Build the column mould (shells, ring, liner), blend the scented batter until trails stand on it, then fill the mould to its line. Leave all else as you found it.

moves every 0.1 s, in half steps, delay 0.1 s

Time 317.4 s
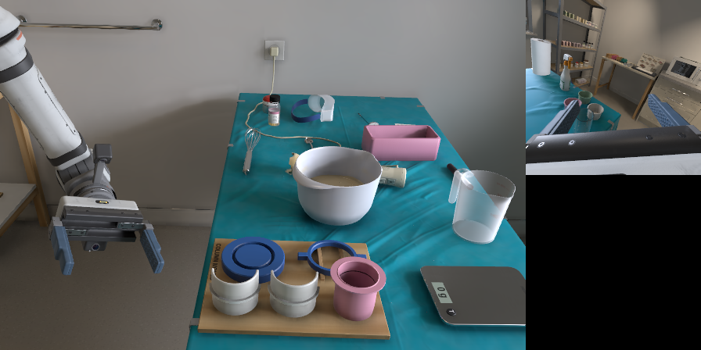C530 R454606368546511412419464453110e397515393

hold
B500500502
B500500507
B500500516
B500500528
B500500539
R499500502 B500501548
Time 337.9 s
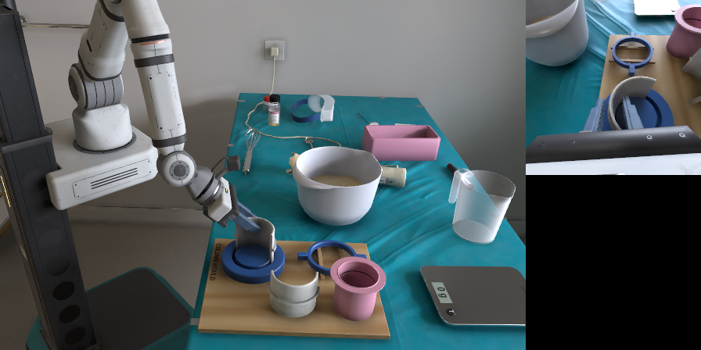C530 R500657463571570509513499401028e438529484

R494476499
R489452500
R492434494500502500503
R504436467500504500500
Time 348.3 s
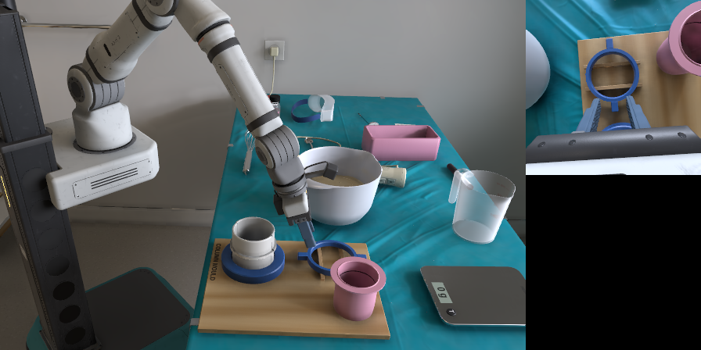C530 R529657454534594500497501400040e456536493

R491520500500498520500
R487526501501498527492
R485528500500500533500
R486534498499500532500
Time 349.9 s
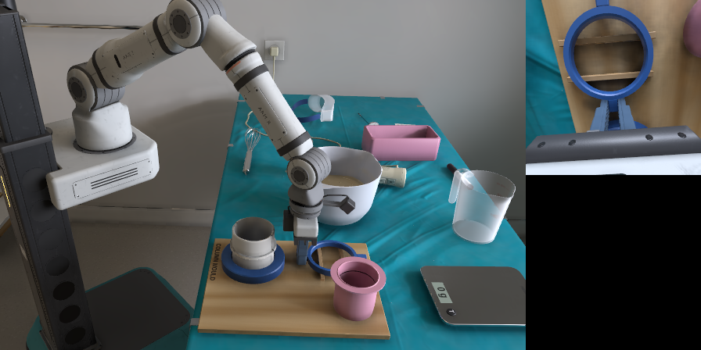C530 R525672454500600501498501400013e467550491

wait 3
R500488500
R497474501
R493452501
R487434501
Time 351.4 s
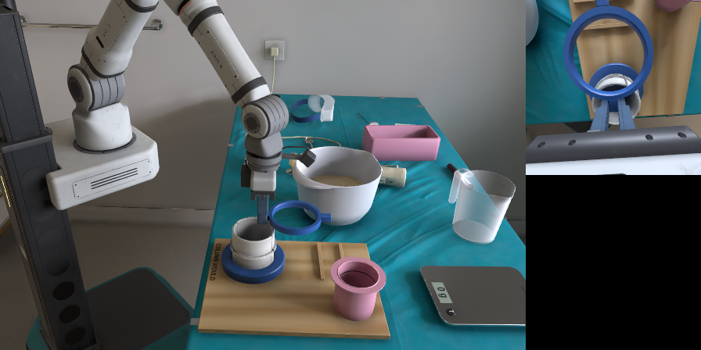C530 R498645453501600500497500400013e444524497

R410504499
R424506499501500503500
R452512500
R477518498
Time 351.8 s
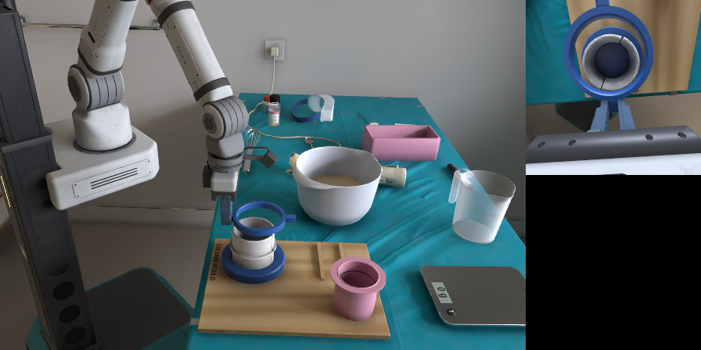C530 R482646453500600501497501400013e436520497

R494514499
hold
hold
R502508501499502497500
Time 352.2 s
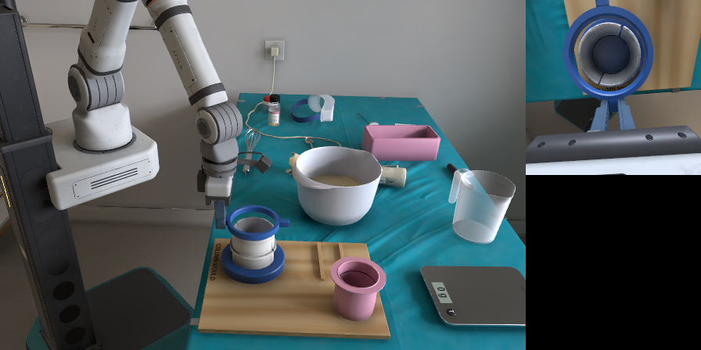C530 R481648453500600501497501400013e437520496

R502516501
R500522500498502499500
R500524500
R500530500
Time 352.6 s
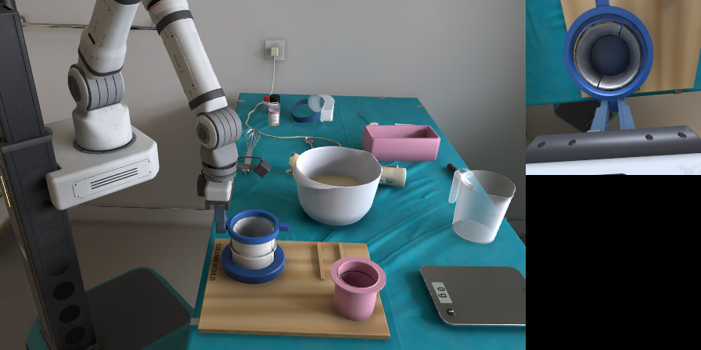C530 R481652453501600500496500400013e438522495

R500534500
R500532500
R500524500
R500518500
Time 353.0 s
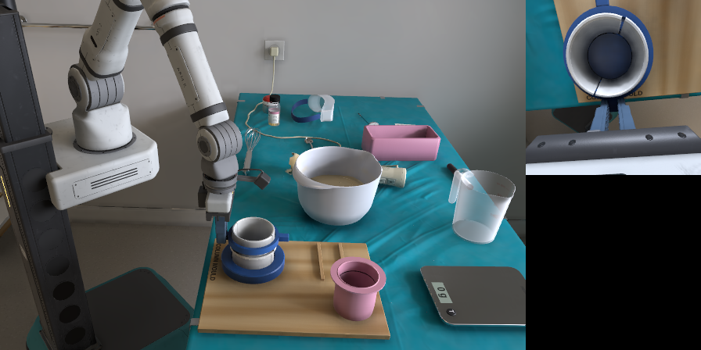C530 R481659453501600500496500400013e441525492

R500512500
R500506500
hold
hold
R500504500500500500517
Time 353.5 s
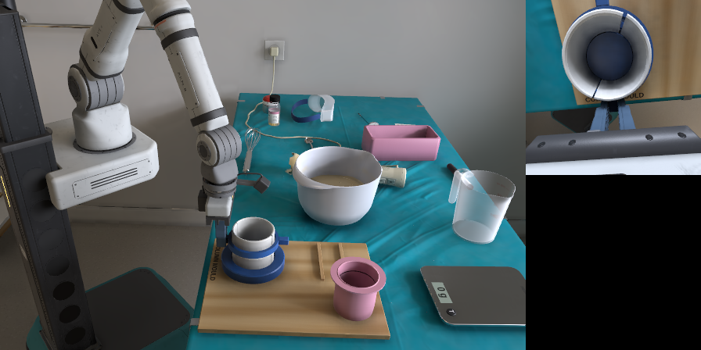C530 R481660453501600500496500400013e442526492

hold
hold
hold
hold
hold
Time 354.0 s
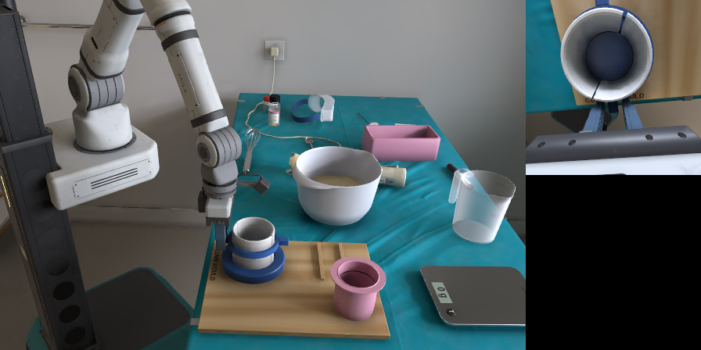C530 R481661453501600500496500400030e442526491

hold
hold
R497486501
R495470502500500500503
R491444500
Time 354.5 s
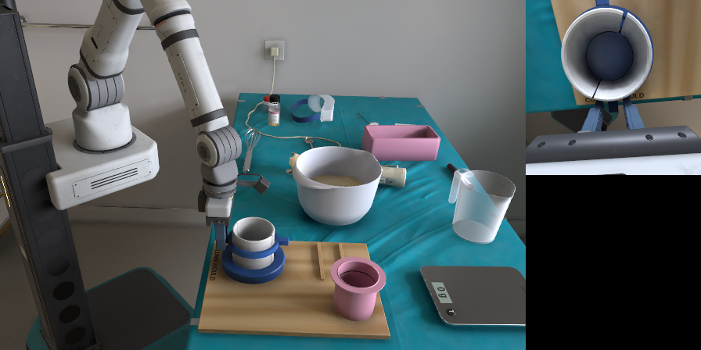C530 R481659453501600500496500400030e440524493

R495430498500502496516
R531438481497504481500
R571462464496508470517
R599482450496508465500
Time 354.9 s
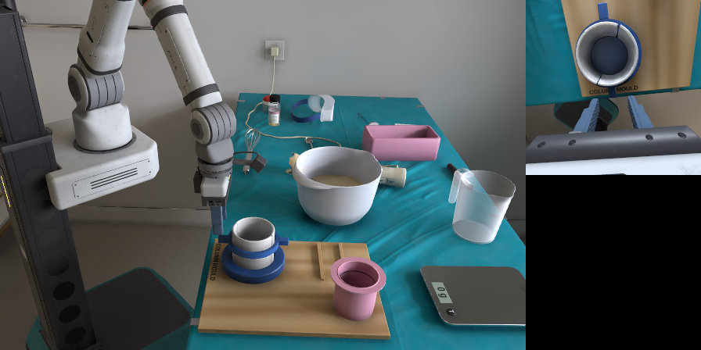C530 R485646450510599498494499400050e435520496

R607492447496508465517
R607496447494508464500
R607498447494508464517
R607498447494508464500
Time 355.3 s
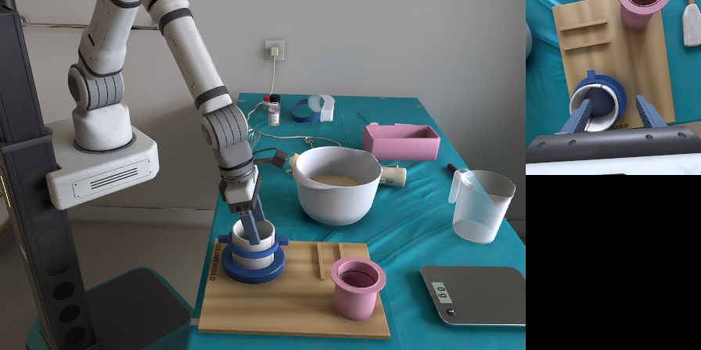C530 R506645440533594494487498401076e441526491

R608496445496506465516
R606496445496506465500
R605496446494508464514
R599496450493508466500
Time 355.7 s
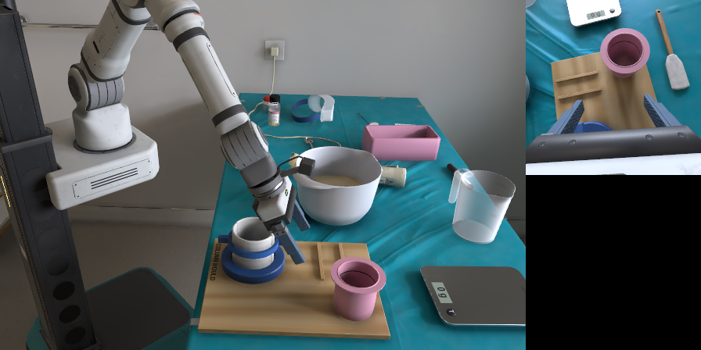C530 R528644429555583489482499402100e448535484

R588494456495506472505
R564496465496504479500
R540496479498504486500
R519498491
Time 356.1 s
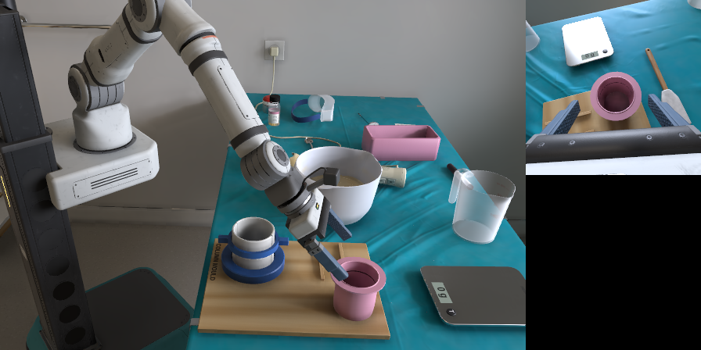C530 R544643420568572485478500403110e453543481

hold
R502502501499500497500
hold
R500500500500500500500
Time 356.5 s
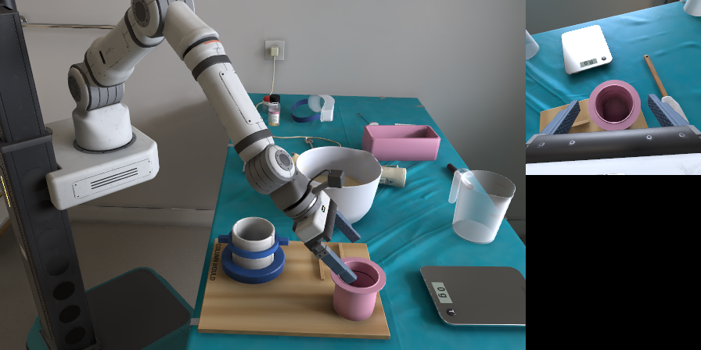C530 R546643420570570483477500403110e453543481

hold
hold
R504512500
R512526497
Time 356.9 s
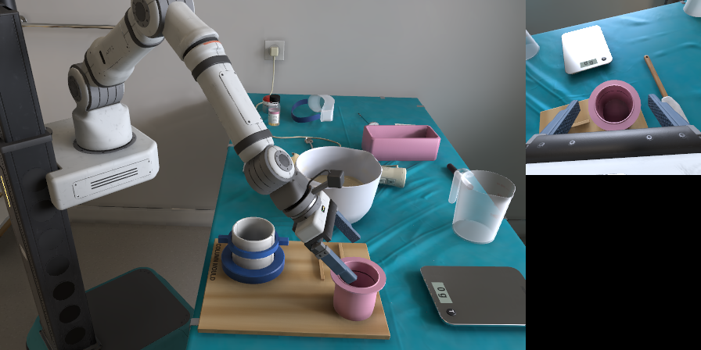C530 R546643420569570484477500403110e453544480

R520544496
R524550495
R520548496
R515534496
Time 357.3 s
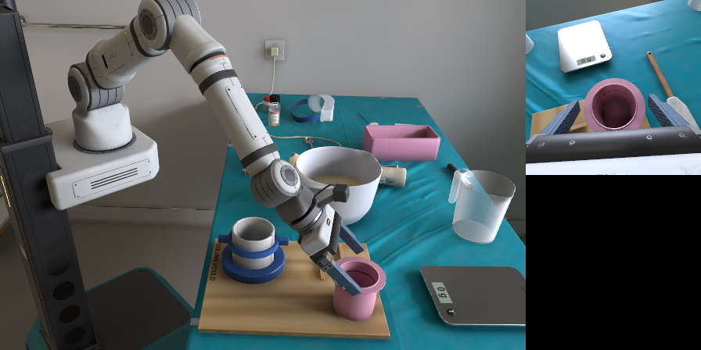C530 R550652419569570484477500403110e458552478

R505516498
R502504501
hold
R500500500502500501487
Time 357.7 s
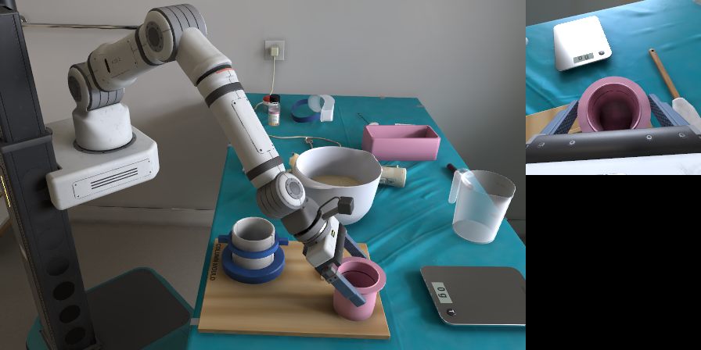C530 R551655419569570484477500403110e459554477

hold
hold
hold
hold
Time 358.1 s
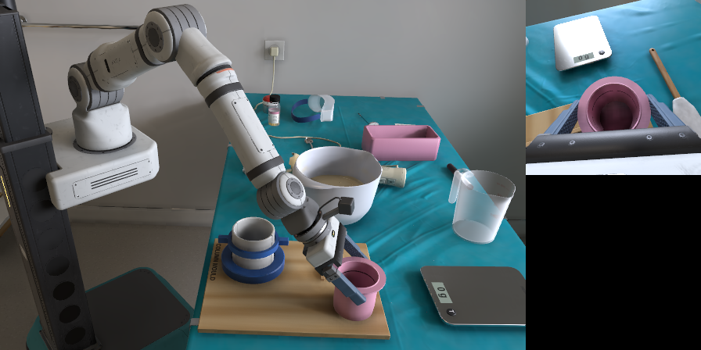C530 R551655419569571484477501403102e459554477

R500500500500500500494
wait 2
R498488499
R495472502
R478450514500496500500
R458436529500494500500
R442430542500490500500
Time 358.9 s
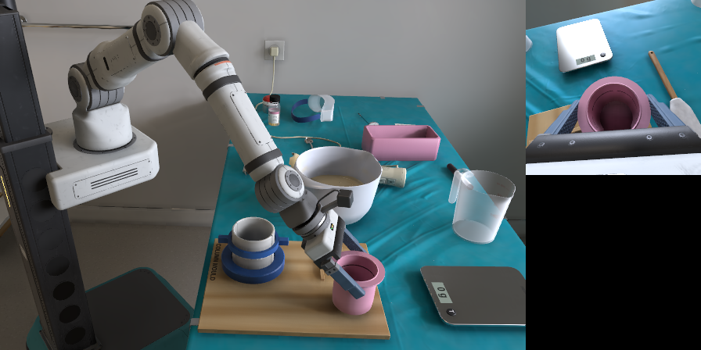C530 R548649420569571485478501402102e454546480

R431432550500488500500
R423436553500486500500
R420442556500486500500
R417450557500486500500
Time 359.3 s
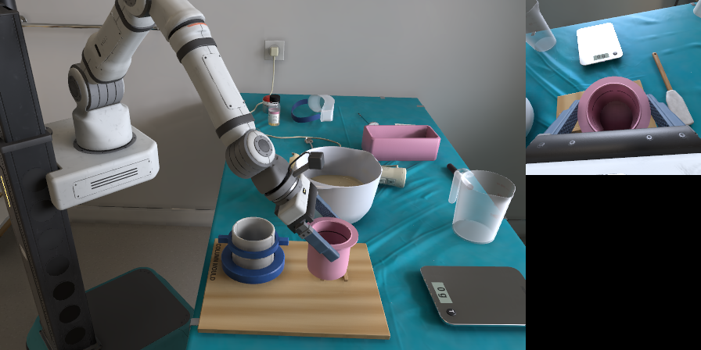C530 R533635430570570491487500401102e442529487

R414462560499486502500
R410474563502486501500
R408486564502486501500
R412496559500488500500
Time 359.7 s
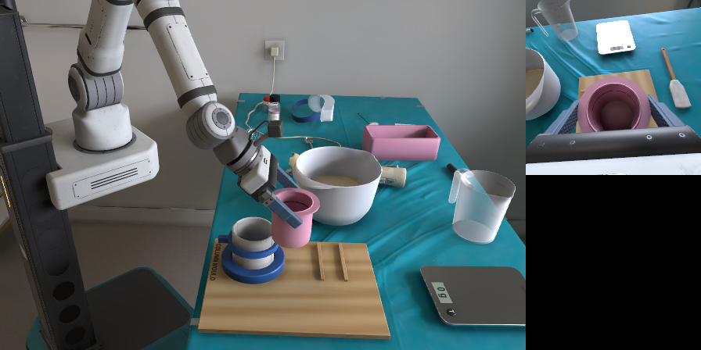C530 R515627443571570497496500400102e430518495

R423504553500490500500
R449512536502492501500
R475520517
R493516506
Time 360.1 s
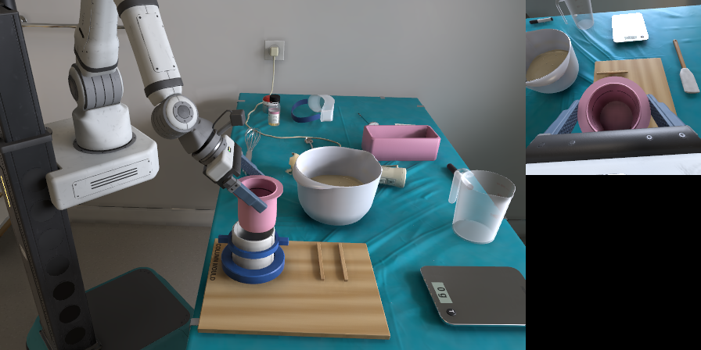C530 R501629452571571502502500400102e425515497

hold
hold
hold
R498508499
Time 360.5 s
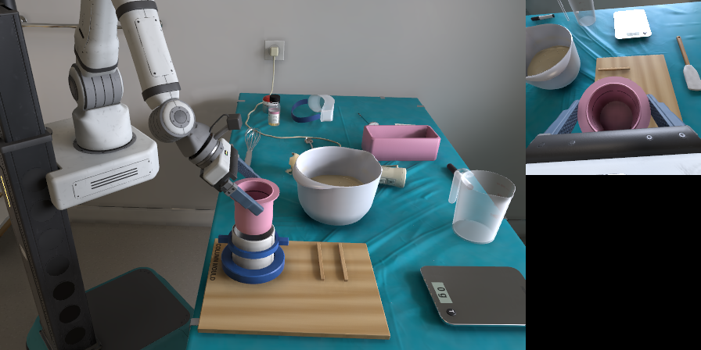C530 R501630452571571502502501400102e425515497

R498518499501500498500
R499524497
R501528498
R500536500
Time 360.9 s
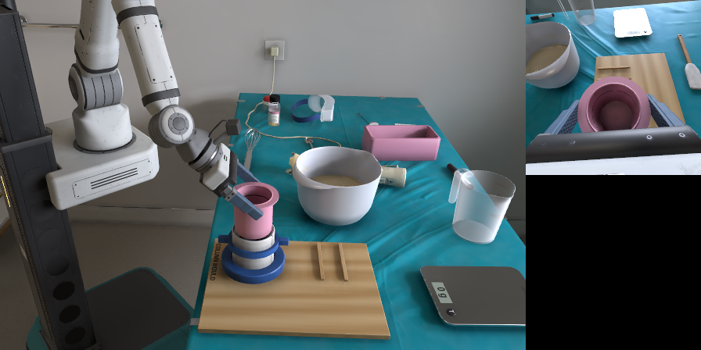C530 R501635452571570503503501400102e427517494

R499548502
R500554500
R500554500
R500544500
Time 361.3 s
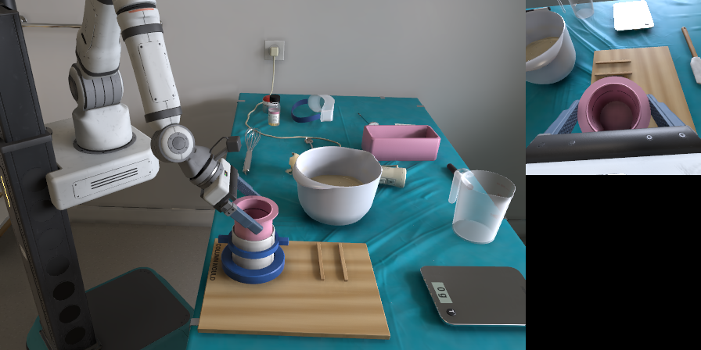C530 R501644452571570503503501400102e432523487

R500532500
R500520500
R500514500
hold
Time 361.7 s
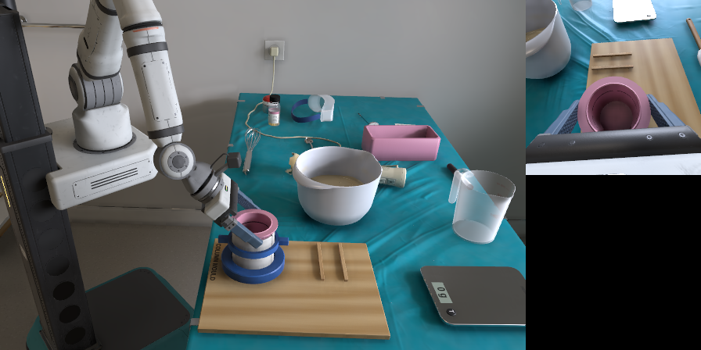C530 R501650452571570503503501400102e434526485

R498506499500500500500
hold
hold
R498506499500500500510
hold
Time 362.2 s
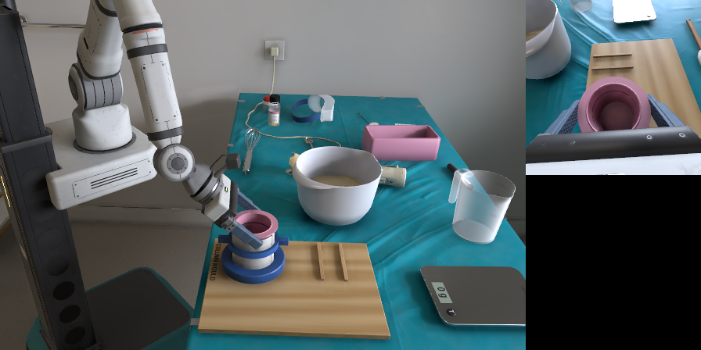C530 R501650452572570503503501400102e434526484

hold
R500504500
hold
hold
hold
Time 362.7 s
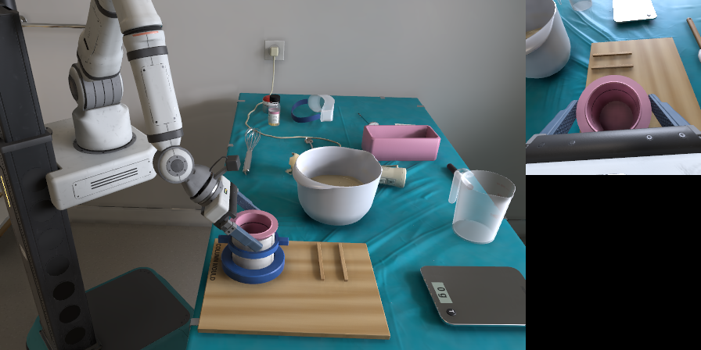C530 R501651452572570503503501400110e434527484

R497486501
R493470501497498501500
R489450500491490500500
R491438500481480498500
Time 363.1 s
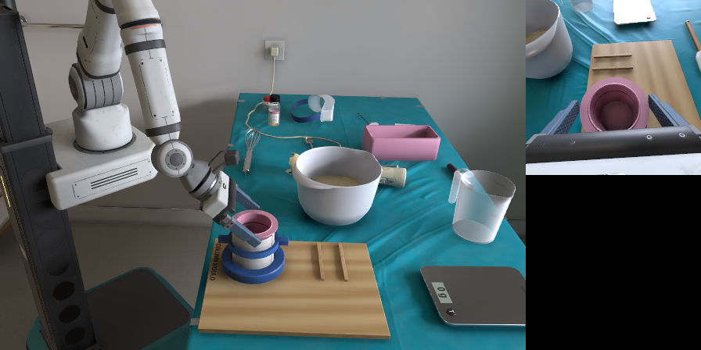C530 R499646452571570503505498400110e431523487

R496432500469470495500
R500436504461460494496
R509442513454448495500
R520452524451438496494
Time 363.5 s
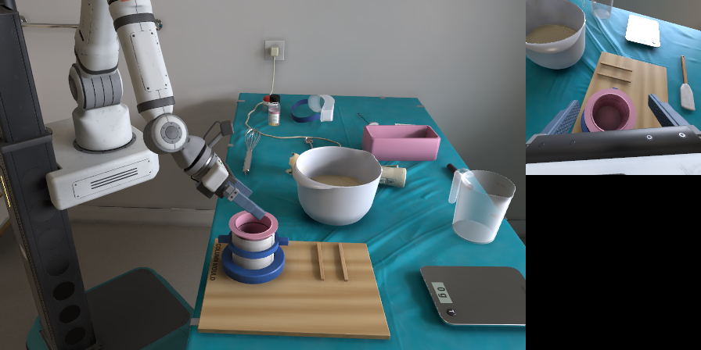C530 R499632453573568505532472410106e425516495

R530466540451432496500
R539482550453430497500
R544492557456428496500
R546498563459428495497
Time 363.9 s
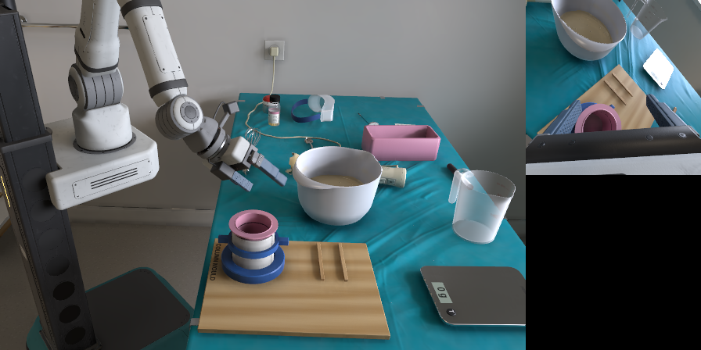C530 R508627465568570520571443458101e428515499

R546502564459428495500
R546502563459428493500
R545500562460426491500
R545500562463426490497
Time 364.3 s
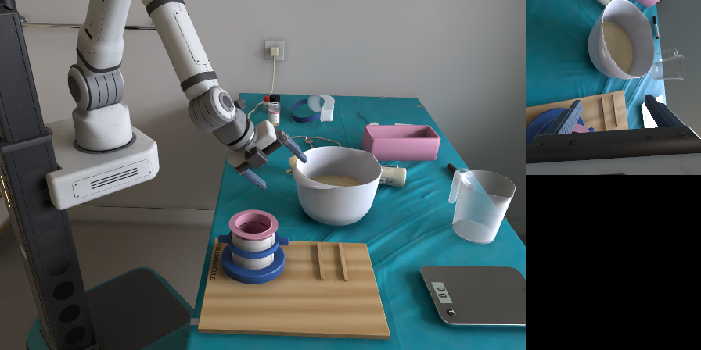C530 R517628476560574531575435509101e434516502

R544502559464426488500
R544502559465426486500
R544502557464426484500
R544500557464426484496
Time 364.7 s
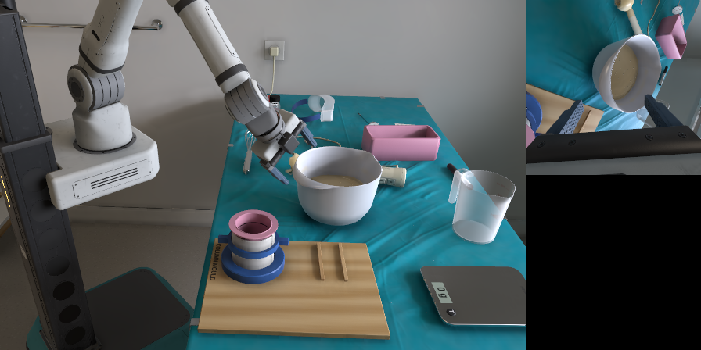C530 R526628489548578540549439562098e442519505

R544502559465426484500
R544502557466426483500
R545500555469426482500
R545500555469426482497
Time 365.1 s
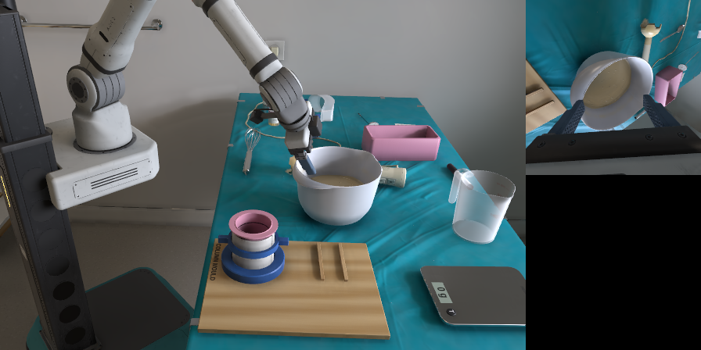C530 R535628501535583542499455589094e449522510

R545502555469424482500
R545502555469424482500
R547502556471424481500
R547502556471424481497
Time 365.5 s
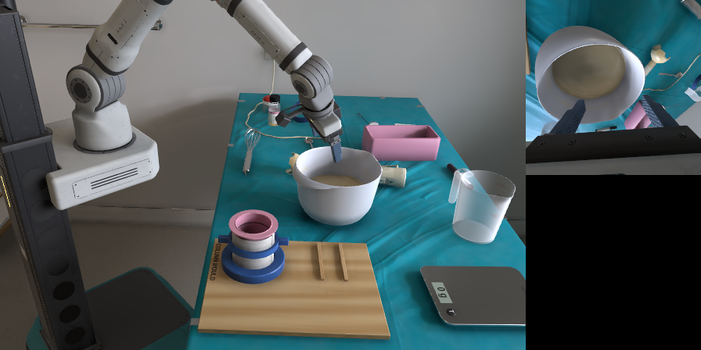C530 R545629513524589539445479581091e457526516

R547502556471424481500
R548500554471424481500
R548500554471424482500
R549502553471424482496
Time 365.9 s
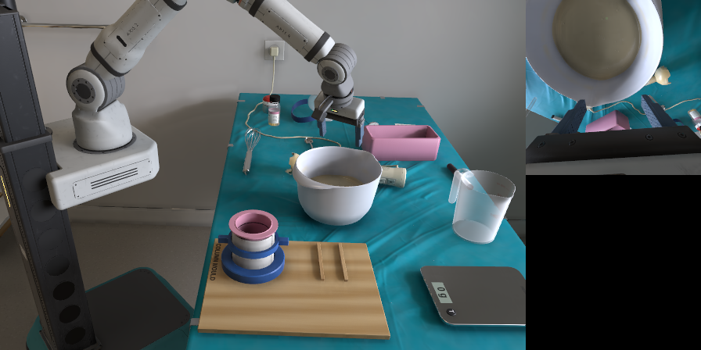C530 R556629527516594529406505534085e464530524

R550502555471424482500
R552500556472424483500
R553500557472424483500
R554502555472424485497
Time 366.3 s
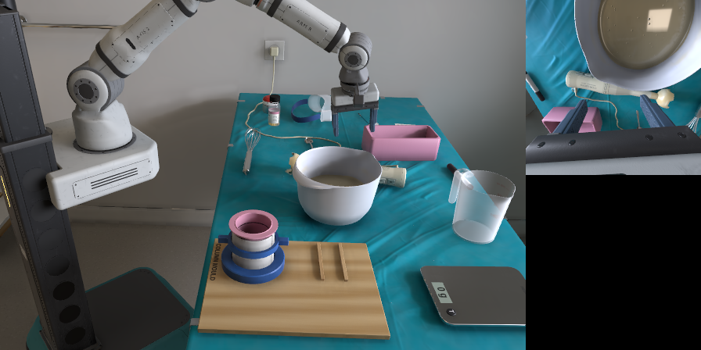C530 R566629537514597519403518483084e471536532

R552504554469424486500
R551506552468424488500
R542520543468424492500
R534534533468426499496
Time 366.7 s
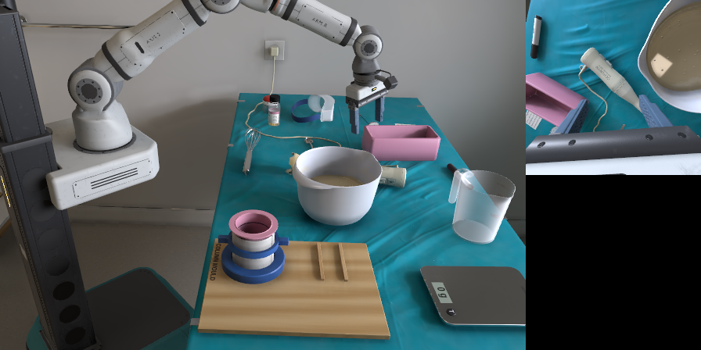C530 R576632548515599505429514431081e478545542

R523546521471432502500
R514548513473440506500
R505546502479452508500
R503540499483464508500
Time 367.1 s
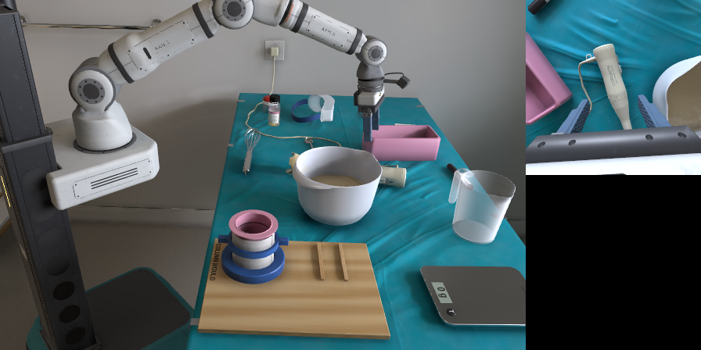C530 R579641552512599492466496406077e484555547

R501530498488476503500
R498518499493486501500
R498506499497494501500
hold
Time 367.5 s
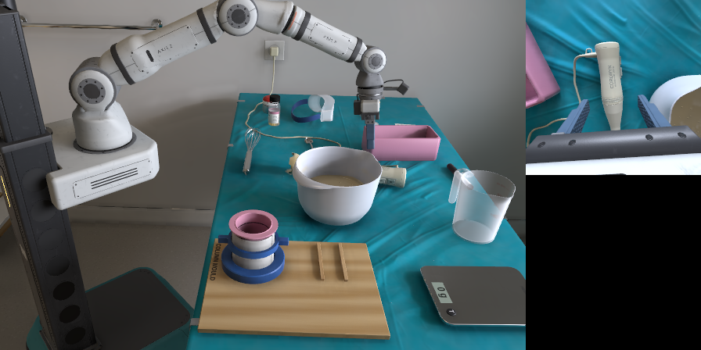C530 R579646551512598487478490403077e485558549

R500500500
R498500499500500500500
R500500500500500500497
R499506502500500504500
R497518503502500510500
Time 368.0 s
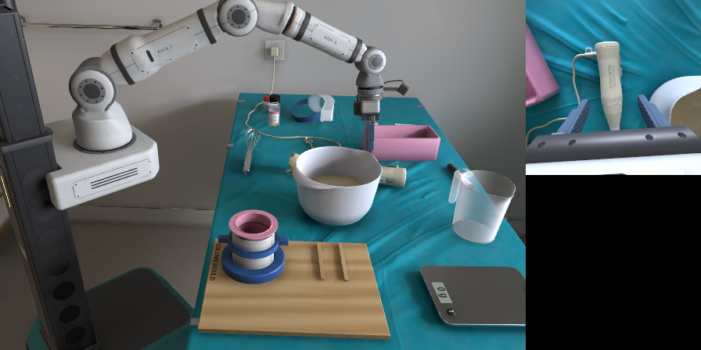C530 R579646551511598487478490403077e485559549

R496538505503502517500
R494558504506504520500
R495570502504502515500
R495574496
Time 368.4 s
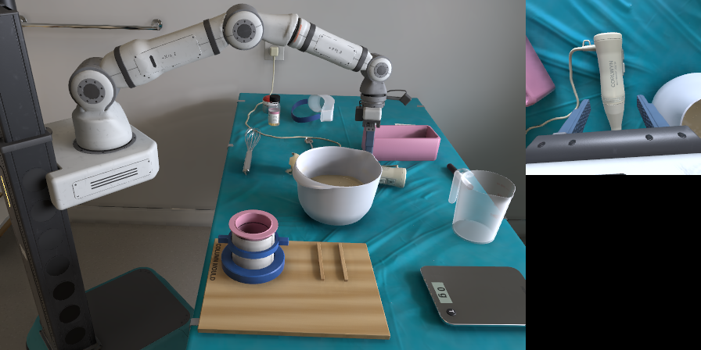C530 R578655552499599490478490403074e490571548

R497572492500500500497
R499570493500500500497
R500556496
R500536496
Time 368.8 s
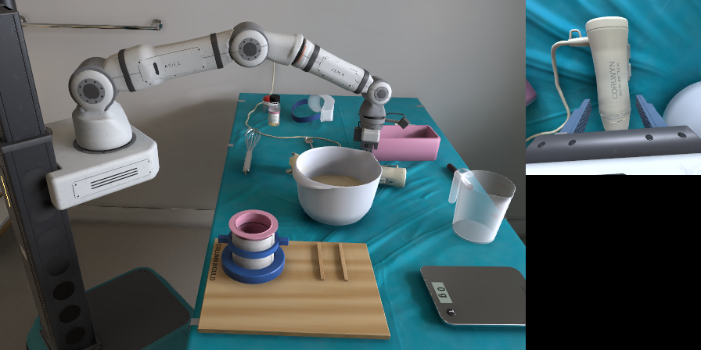C530 R578670551498599490479490403071e492579548

R499516497
hold
hold
R500498500500500500460
